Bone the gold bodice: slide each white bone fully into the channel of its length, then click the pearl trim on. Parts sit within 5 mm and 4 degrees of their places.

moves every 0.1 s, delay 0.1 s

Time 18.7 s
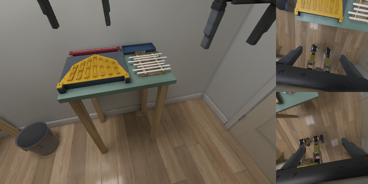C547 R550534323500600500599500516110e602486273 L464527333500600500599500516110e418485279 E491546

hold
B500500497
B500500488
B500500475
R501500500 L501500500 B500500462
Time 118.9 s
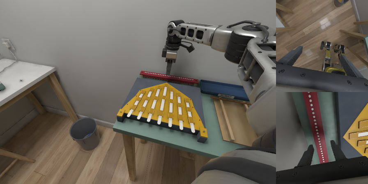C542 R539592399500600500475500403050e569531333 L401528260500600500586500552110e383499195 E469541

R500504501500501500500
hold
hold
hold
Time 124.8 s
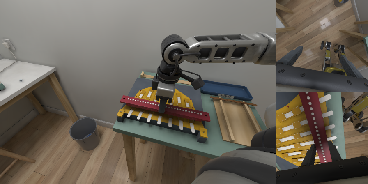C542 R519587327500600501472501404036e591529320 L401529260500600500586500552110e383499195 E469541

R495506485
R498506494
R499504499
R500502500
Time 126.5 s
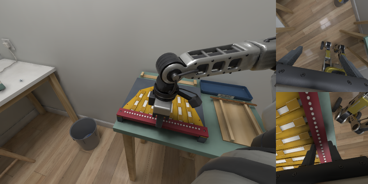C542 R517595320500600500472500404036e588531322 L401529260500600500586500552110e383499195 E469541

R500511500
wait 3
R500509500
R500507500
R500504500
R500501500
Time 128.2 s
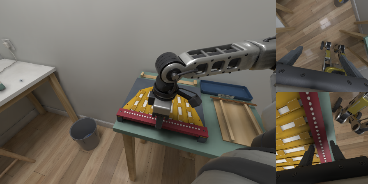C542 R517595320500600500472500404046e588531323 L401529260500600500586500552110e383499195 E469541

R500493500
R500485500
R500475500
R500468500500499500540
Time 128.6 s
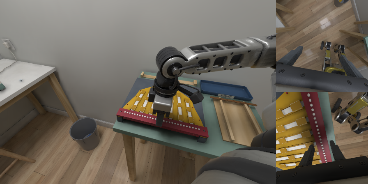C542 R517590320500600500472500404046e588530322 L401529260500600500586500552110e383499195 E469541

R500464500500499500540e500486498
R500463500500500500540
R500464500500500500525
R500472500
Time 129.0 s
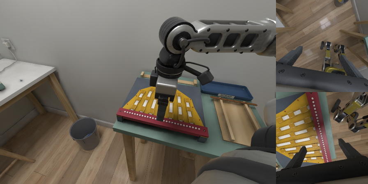C542 R517574320500600500472500404107e589525321 L401528260500600500586500552110e383499195 E469541

R500482500
R500490500
hold
hold
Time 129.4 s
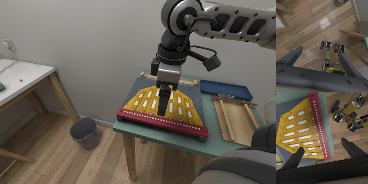C542 R517567320500600500473500404110e588522321 L401528260500600500586500552110e383499195 E469541

hold
hold
hold
hold
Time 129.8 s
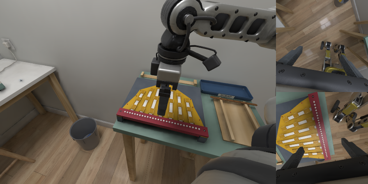C542 R517567320500600500473500404110e588522321 L401528260500600500586500552110e383499195 E469541

hold
hold
hold
hold
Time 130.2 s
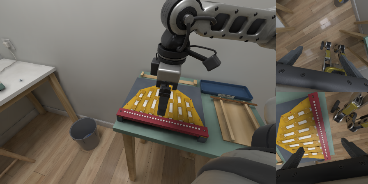C542 R517567320500600500473500404110e588522321 L401528260500600500586500552110e383499195 E469541

done
